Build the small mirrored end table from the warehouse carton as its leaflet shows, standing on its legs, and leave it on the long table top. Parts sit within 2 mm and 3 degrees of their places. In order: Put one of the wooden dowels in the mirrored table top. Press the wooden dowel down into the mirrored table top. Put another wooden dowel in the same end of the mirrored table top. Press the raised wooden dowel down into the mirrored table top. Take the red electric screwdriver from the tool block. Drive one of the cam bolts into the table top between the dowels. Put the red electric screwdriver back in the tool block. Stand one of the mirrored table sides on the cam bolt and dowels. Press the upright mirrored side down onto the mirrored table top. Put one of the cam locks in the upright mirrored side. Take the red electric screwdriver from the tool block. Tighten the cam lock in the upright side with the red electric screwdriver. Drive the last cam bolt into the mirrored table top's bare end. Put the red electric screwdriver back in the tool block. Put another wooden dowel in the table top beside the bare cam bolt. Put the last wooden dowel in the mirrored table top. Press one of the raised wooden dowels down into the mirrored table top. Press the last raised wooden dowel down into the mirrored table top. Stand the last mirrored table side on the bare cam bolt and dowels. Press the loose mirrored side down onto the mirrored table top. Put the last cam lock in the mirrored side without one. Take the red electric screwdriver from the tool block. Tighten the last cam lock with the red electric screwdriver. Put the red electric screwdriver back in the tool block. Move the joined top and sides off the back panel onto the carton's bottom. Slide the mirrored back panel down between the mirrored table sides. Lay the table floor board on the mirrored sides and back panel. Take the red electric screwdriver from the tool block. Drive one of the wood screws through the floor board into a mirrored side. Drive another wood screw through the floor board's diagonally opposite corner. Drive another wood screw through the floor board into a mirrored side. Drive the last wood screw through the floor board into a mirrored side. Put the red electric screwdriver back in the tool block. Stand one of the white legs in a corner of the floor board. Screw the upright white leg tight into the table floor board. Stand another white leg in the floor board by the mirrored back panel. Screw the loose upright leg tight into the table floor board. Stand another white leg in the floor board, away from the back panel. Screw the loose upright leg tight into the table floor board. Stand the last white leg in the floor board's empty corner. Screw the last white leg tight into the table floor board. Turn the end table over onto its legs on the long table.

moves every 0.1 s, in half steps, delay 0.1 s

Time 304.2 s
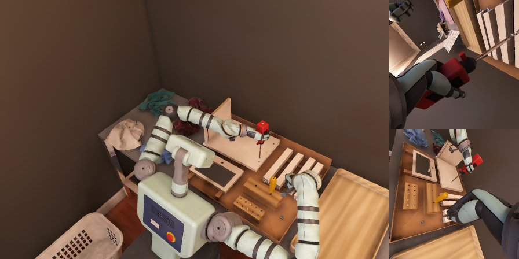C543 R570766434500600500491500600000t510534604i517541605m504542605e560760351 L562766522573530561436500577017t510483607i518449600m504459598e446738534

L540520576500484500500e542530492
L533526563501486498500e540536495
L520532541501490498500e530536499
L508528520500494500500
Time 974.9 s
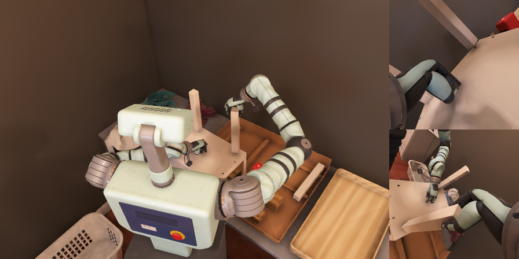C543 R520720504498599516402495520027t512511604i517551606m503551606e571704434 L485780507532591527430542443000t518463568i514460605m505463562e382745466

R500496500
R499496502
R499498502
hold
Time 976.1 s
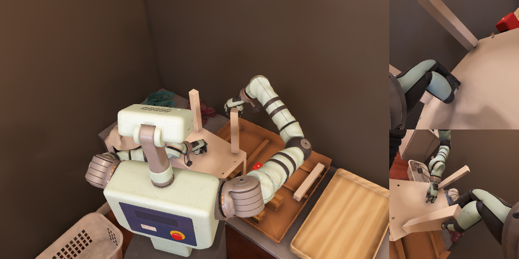C543 R519721504498599516402495520027t512511604i517551606m503551606e571705434 L484780507532591527430542443000t518463568i514459605m505463562e382745466

hold
R500500500
hold
R502500501
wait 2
R503502499
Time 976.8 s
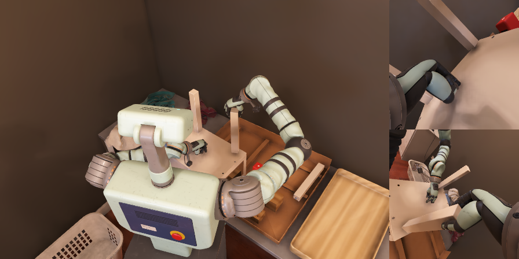C543 R519721504498599516402495520027t512511604i517551606m503551606e571705434 L485780507532591527430542443000t518463568i514460605m505463562e382745466

R505506498500498500500
R505506498500484500500
R504504500500468500500
R504504502500462500500
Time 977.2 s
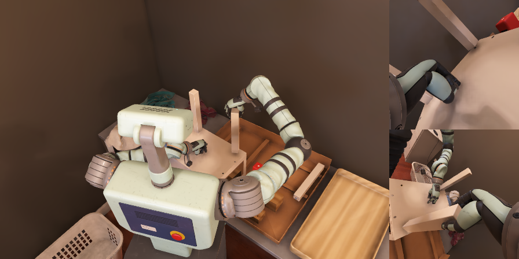C543 R520721503496599516400495508027t512511604i517551606m503551606e570705435 L484780507532591527430542443000t518463568i514459605m505463562e382745466

R502506501500464500500
R502504501500476500500
R502504501498498499500
R500506504498540499500
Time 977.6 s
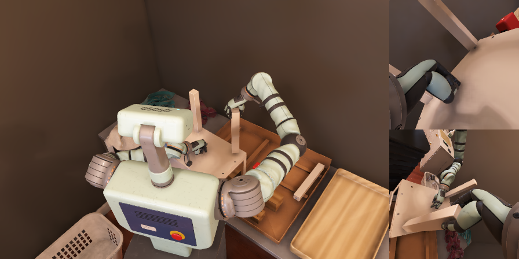C543 R520721503493599515401494491027t512511604i517551606m503551606e567704438 L484780507532591527430542443000t518463568i514459605m505463562e382745466

R499506506500578500500
R501506507500594500500e536516460
R501506507500598500500m501485493
R502504510502598501500
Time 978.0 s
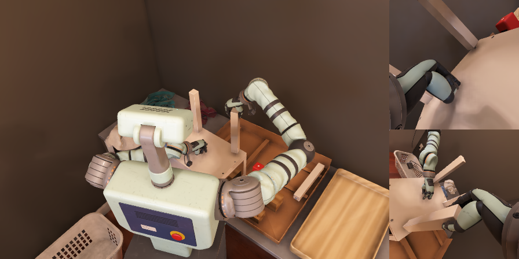C543 R520721504503599516412496547027t511511604i517551606m503552606e573705432 L484780507532591527430542443000t518463568i514459605m505463562e382745466

R502504510502598501500
R502506510499598502500e498472508
R505506509499598502500e484470523 Li501504498
R505504509500598500500e471464535
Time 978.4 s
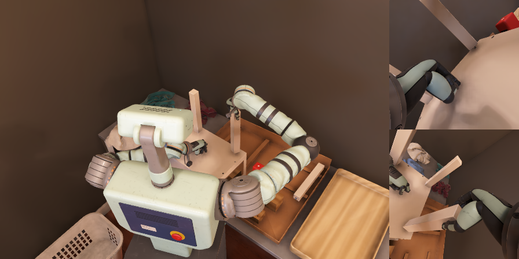C543 R520721505513599510466495594027t511511604i517551606m501551606e575699430 L484780507532591527430542443000t518463568i514459605m505463562e382745466

R505504507500598500500e458454544
R508506506500600500500
R508506506501600498500 Li501505498
R507504504501598498500
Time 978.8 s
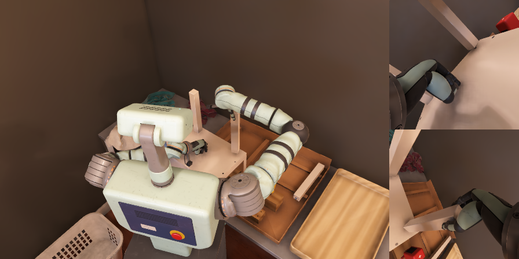C543 R522721506515599499539495592027t511511604i517551605m501551606e567689439 L485780507532591527430542443000t518463568i514459605m505463562e383744465

R508504502498598499500 Li501506498
R506506501498598499500e409408531
R507506499499592497500e401404520
R507502499501558498500 Li501507498
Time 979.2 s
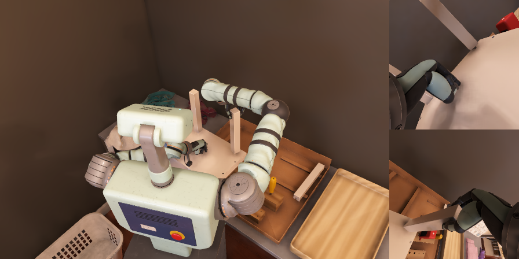C543 R523721506511599489590495542027t511511604i517551605m501551605e551671447 L485780507532591527430542443000t518463568i514458605m505463562e382744466

R505502503502522501500e474478503
R504500502
R504496500 Li501507497
R502494501e495490497
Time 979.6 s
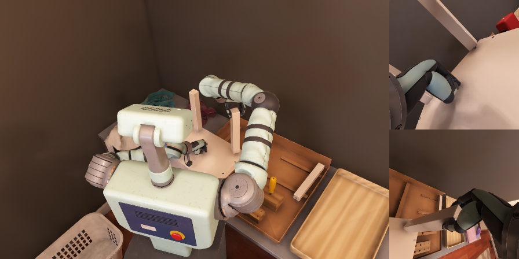C543 R523721505509599487597494526027t510511604i517551605m501551606e542663448 L485780507532591527430542443000t518463568i514460605m505463562e382745466

R500490500
R500488500 Li501506498
R500488500500500500500
hold
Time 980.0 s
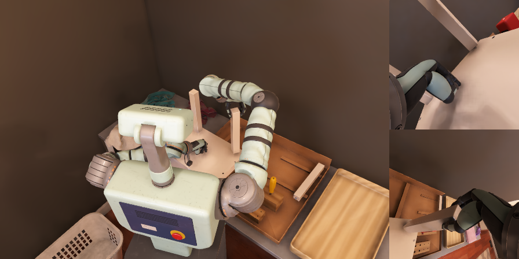C543 R523721506509599487596494526028t511511604i517551606m501551606e541662448 L485780507532591527430542443000t518463568i514460604m505463562e382745466

Rt506542484m503485492
hold
hold
Li501504498
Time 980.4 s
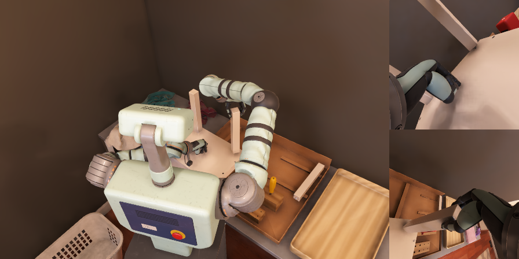C543 R524721506509599487596494526028t512511604i517551606m503551606e541662447 L485780507532591527430542443000t518463567i515461604m505463562e382745466

hold
Li501505498
Li501505498
R499496497
hold
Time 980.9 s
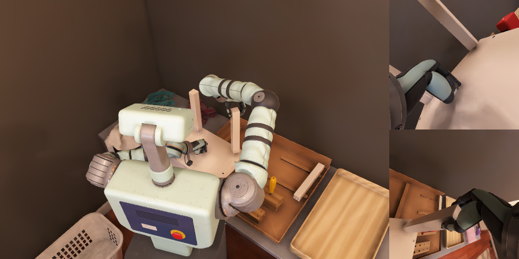C543 R524721506509599487596494526028t512511604i517551606m503551606e541662447 L485780508532591527430542443000t518463567i515461604m505463562e382745466

hold
Li500505498
hold
R501496498
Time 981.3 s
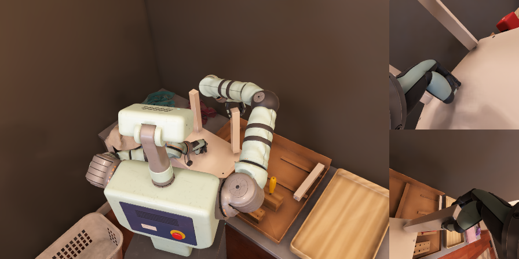C543 R523721506509599487596494526028t512511604i517551606m503551606e541662447 L485780507532591527430542443000t518463567i515461604m505463562e382745466

hold
R500496500
Li501504498
hold
R501496498
hold
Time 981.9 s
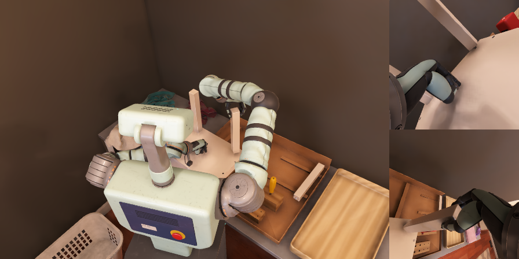C543 R523721506509599487596494526028t512511604i517551606m503551606e541662448 L485780507532591527430542443000t518463567i515461604m505463562e382745466

Li500504498
hold
R500498500t502529493i500482493m501490496
Rt500507500i500496499m500497499
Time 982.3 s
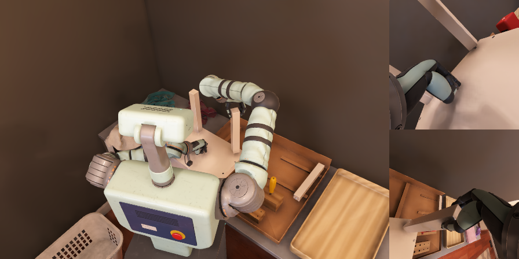C543 R524721505509599487596494526028t512511604i517551606m503551606e541662447 L485780507532591527430542443000t518463567i515461604m505463562e382745466

Rt500499500i499501500m500501500
Rt500499500i499502500m500502500
Rt500500499i499502500m500502500 Li500503498
Rt500499500i499502500m500502500 Li500503498
Rt501497499i499509499m500509499 Li500502498
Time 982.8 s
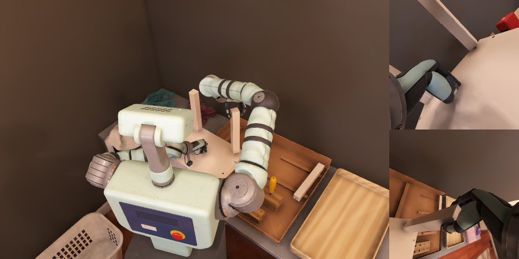C543 R523721506509599487596494526033t512508604i518553606m503553606e541662448 L485780507532591527430542443000t518463567i515461604m505463562e382745466

Rt501496499i500514499m500513499
Rt501494500i501517500m500517500 Li500501499
Rt500490500i501518500m501518500 Li500501499
Rt500493501m501513500 Li500500499
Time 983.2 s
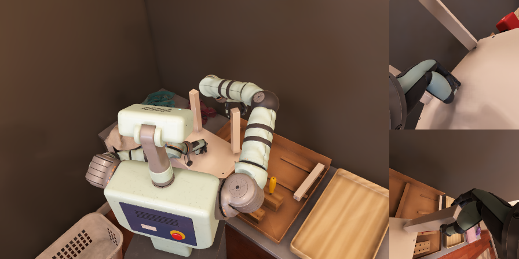C543 R523721505509599487596494526049t513504604i517566605m503566605e541662448 L485780507532591527430542443000t518463567i515461604m505463562e382745466

Rt500497501 Li499500499
Rt500501501 Li499500499
Rt500502500i500501500 Li499499499
Li499499500
Li499498500
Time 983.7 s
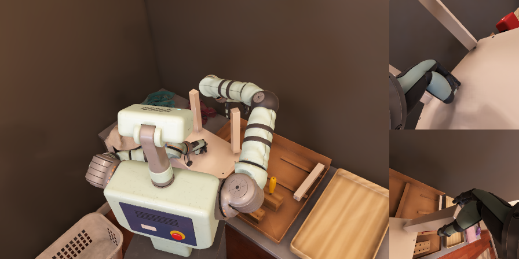C543 R523721505509599487596494526067t513499605i518579605m504579605e541662448 L485780507532591527430542443000t518463567i514460604m505463562e382745466

R501496498502500501500 Li499498500
R499492497505500503500 Li499497500
R498488495510502507500 Li499497500
R497490492516504512500e521478481 Li499496500
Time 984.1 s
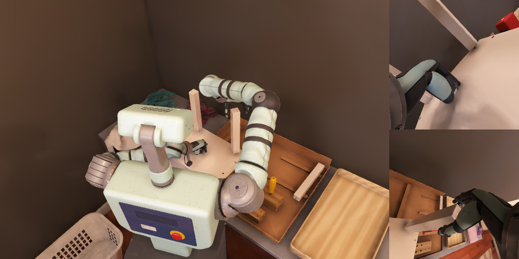C543 R523720505507599490597495525067t513500604i518579605m504579605e542661447 L485780507532591527430542443000t518463567i514459605m505463562e382745466

R496494489518498513500e524476478
R498496495509482509500 Li498496500
R501496498503462504500 Li498496500
R502500501499432502500 Li498496500
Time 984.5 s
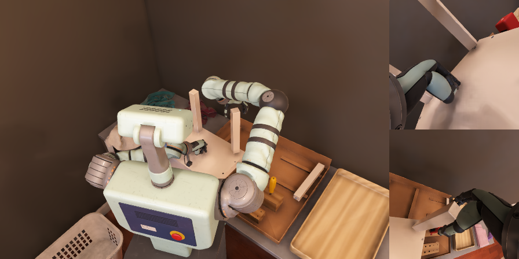C543 R521719504500600500594500534067t513500604i518579605m504579605e548658443 L484780507532591527430542443000t518463568i514459605m505463562e382745466

R502502501499408502500e592560468 Li498495500
R504500500501400503500 Li498495500
R506498501502398501500 Li498495500
R504498502500398500500
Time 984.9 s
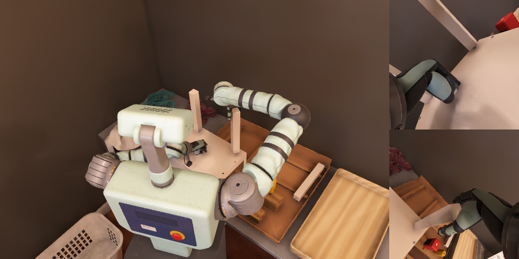C543 R521719504500600500552500586067t513499604i518579605m504579605e565668437 L484780507532591527429542443000t518463568i514458605m505463562e382745466

R504500502500398500500 Li498494500
R504500502499396502500 Li498494501
R504500502499396502500 Li498494501
R503500504501398503500 Li498494501
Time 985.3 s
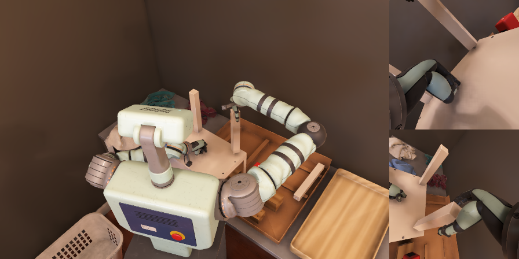C543 R522719503501600500467501594067t513499604i518579605m504579605e578683427 L484780507532591527429542443000t518463568i514458605m505463562e382745466

R503500504500398504500 Li498494501
R503500504499398502500 Li498494501
R501500503499398502500 Li498494501
R499502502499398502500 Li498494501
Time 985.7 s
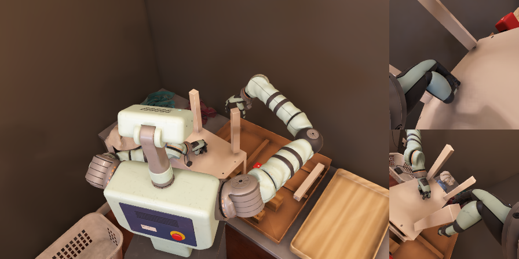C543 R522719504501600500415501552067t513499604i518579605m504579605e576690430 L484780507532591527429542443000t518463568i514458605m505463562e382745466

R499500502499402502500
R500498504498414499500 Li498493501
R501500503498432499500 Li498493501
R500500500498464499500 Li498493501
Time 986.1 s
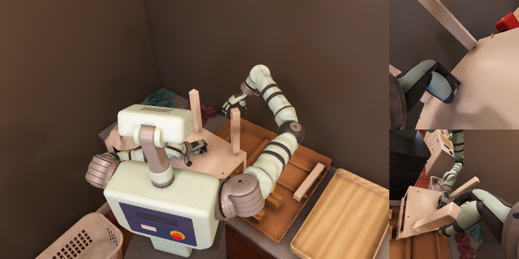C543 R522719504499600501401500486067t513499604i518579605m504579605e564692441 L484780507532591527429542443000t518463568i514458605m505463562e382745466

Li498493501
R502498501 Li498493501
Li498493501
R504500502500500500500 Li498493501
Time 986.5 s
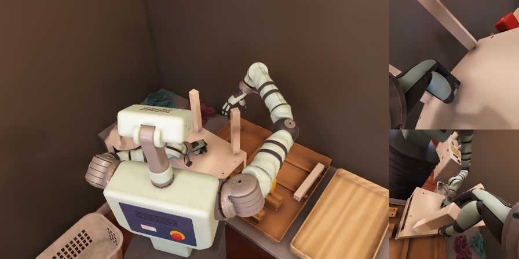C543 R522719504500600500403500477067t513499604i518579605m504579605e560691444 L484780507532591527429542443000t518463568i514458605m505463562e382745466

Li498493501
Li498493501
R502498501 Li498493501
Rt500504500i500496500m500496500 Li498493501
Rt500505500i500495500m500495500 Li498493501
Rt500505500i500495500m500495500 Li498493501
Rt500505500i500495500m500495500 Li498493501
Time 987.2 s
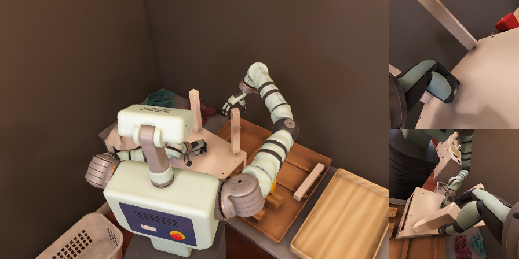C543 R522719504500600500403500477060t513503604i518575605m504575605e560691444 L484780507532591527429542443000t518463568i514457605m505463562e382745466

Rt500505500i500495500m500495500 Li498493501
Rt500505500i500495500m500495500 Li498493501
Rt500505500i500495500m500495500 Li498493501
Rt500505500i500495500m500495500 Li498493501
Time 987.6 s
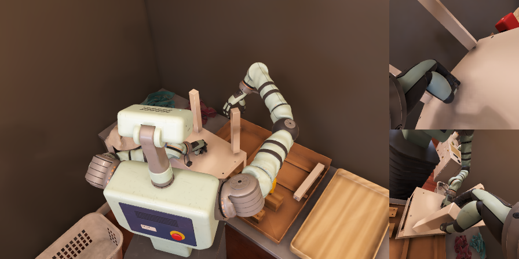C543 R522719504500600500403500477048t513508604i518569605m504569605e560691444 L484780507532591527429542443000t518463568i514457605m505463562e382745466

Rt500505500i500495500m500495500 Li498493501
Ri500495500m500495500 Li498493501
Rt500504500i500495500m500495500 Li498493501
Rt500504500i500495500m500495500 Li498493501
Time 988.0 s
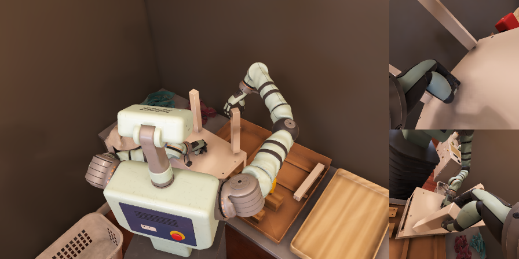C543 R522719504500600500403500477037t513513604i518563605m504563605e560691444 L484780507532591527429542443000t518463568i514457605m505463562e382745466

Rt500504500i500495500m500495500 Li498493501
Rt500504500i500495500m500495500 Li498493501
Rt500502500i500499500m500499500 Li498493501
Rt500513497i500493498m500497498 Li498493501
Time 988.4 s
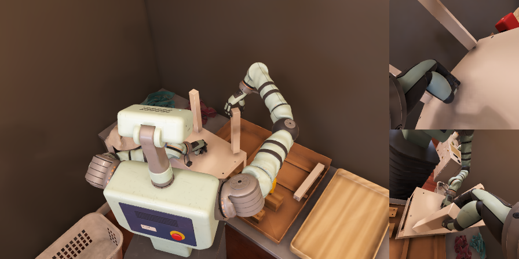C543 R522719504500600500403500477029t513517604i518558605m504559605e560691444 L484780507532591527429542443000t518463568i514457605m505463562e382745466

Rt501523494i500487496m500494497 Li498493501
Rt502528492i499483495m500491497 Li498493501
Rt502526492m500491497
Rt503527492i499482495m500490497
Ri500482494
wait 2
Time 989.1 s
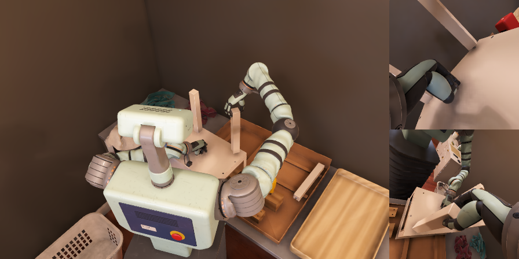C543 R522719504500600500403500477028t513517605i518558605m504559605e560691444 L484780507532591527429542443000t518463568i514457605m505463562e382745466

hold
hold
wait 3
R502500501500512500500
R502500501500552500500
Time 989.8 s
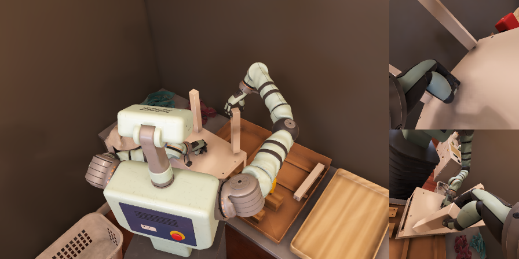C543 R522719504500600500402500478028t513517605i518558605m504558605e560691444 L484780507532591527429542443000t518463568i514457605m505463562e382745466

R502500501500588500500
R504500500500602500500 Li498493501
R504500500499604502500 Li498493501
R502500501501602503500 Li498493501
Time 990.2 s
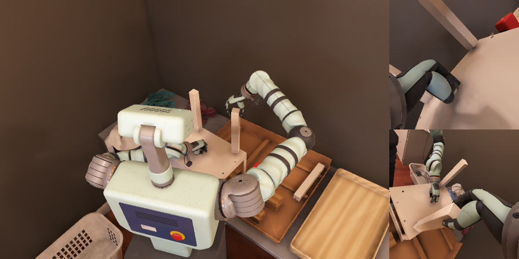C543 R522719504501600499413501550028t513517605i518557605m504558605e574691432 L484780507532591527429542443000t518463568i514457605m505463562e382745466

R501500503502602501500 Li498493501
R501500503502604501500 Li498493501
R502500501502604501500 Li498493501
R502500501500604500500 Li498493501
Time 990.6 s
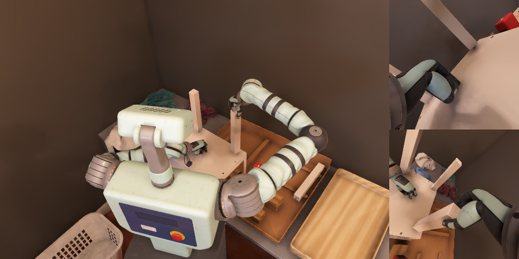C543 R522719503500600500474500596028t513517605i518557605m504558605e578681427 L484781507532591527429542443000t518463568i514457605m505463562e382745466

R501500503500602500500 Li498493501
R500500504500602500500 Li498494501
R500500504500604500500
R501500503499604497500
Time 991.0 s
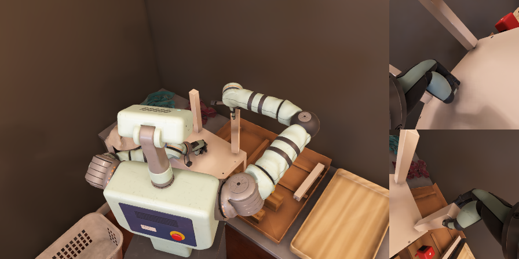C543 R522719504499600500540501592028t513517605i518557605m504558605e571673432 L484781507532591527429542443000t518463568i514457605m505463562e382745466

R502500501499604497500
R502498501499604497500
R503498504499592497500
R503498504501552498500 Li499494500
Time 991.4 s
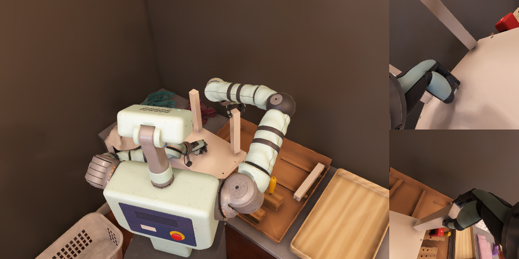C543 R522719504499600500593501537028t513517605i518557605m504558605e553660441 L484781507532591527429542443000t518463568i514457605m505463562e382745466

Li499494500
Li499494500
Li499494500
Li499494500
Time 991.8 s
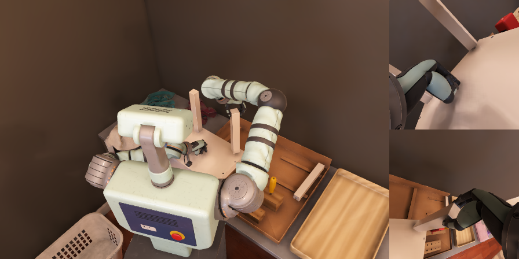C543 R522719504500600501597500524028t513517605i518557605m504558605e546657443 L484780507532591527429542443000t518463568i514457605m505463562e382745466

Li499494500
Li499494500
Rt504528491 Li499494500
Li499495500
Li499495500
Li499495500
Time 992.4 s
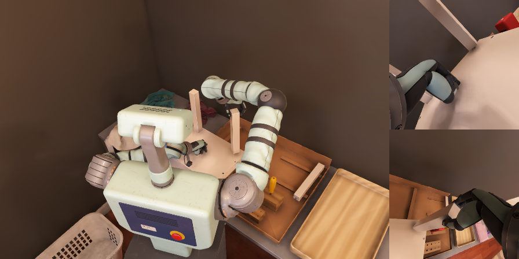C543 R522719504500600501597500524028t514517605i518557605m504558605e546657443 L484780507532591527429542443000t518463568i514457605m505463562e382745466

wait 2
Rt501519495i499489497m500494498
Rt500505500i500497500m500499500
Rt500499500i500501500m500501500
R504500502t500499500i500501500m500501500
Rt500499500i500502500m500502500
Rt500498500i500502500m500502500
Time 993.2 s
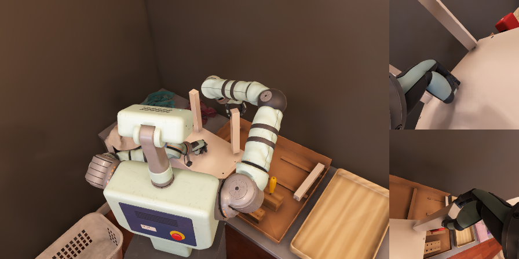C543 R522719504500600501597500524032t514515605i518560605m504560605e546657443 L484780507532591527429542443000t518463568i514457605m505463562e382745466

Rt500494500i500507500m500507500
Rt500490500i500512500m500512500
Rt499489500i500513500m500513500
hold
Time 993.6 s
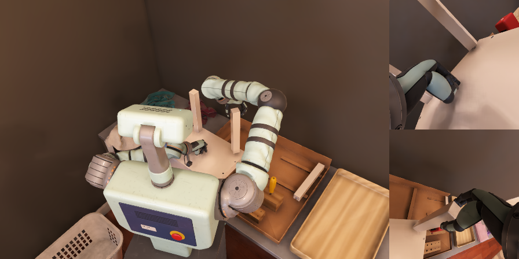C543 R522719504500600501597500524052t513506605i518571606m504571605e546657443 L484780507532591527429542443000t518463568i514457605m505463562e382745466

hold
hold
Rt500500499m500501500
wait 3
R504498502
R504494502498502499500
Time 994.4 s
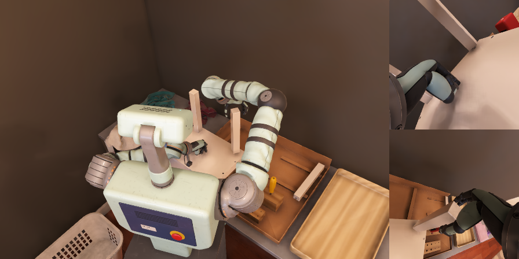C543 R522719504500600501597500524060t513503604i518575606m504576605e546657443 L484780507532591527429542443000t518463568i514457605m505463562e382745466

R503494504
R503496504
hold
Li499495500
